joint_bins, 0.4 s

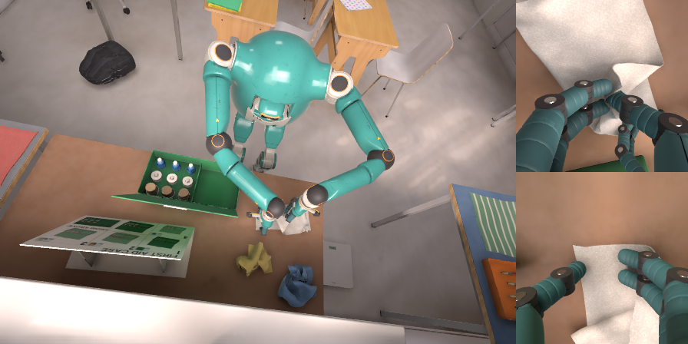R joints 99 15 -69 52 73 -84 -131, 569 52 17, -1 -1 -100, -99 -14 1, 32, tips 0 -25 145, 12 24 147, -12 24 146. L joints 88 61 -67 100 -97 76 39, 519 159 62, 2 -13 -99, 94 -34 6, 0, tips 0 14 144, 12 2 145, -12 2 145. Torso joints 391. Base. Camera 840 -122 1028, -45 12 -89, -11 98 18

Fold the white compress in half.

128 127 128 127 128 129 127 47 128 131 128 128 124 128 128 125 128 128 128 128 128 128 128 128 0 128 128 128 128 128 128 128 128 128 128 128 128 128
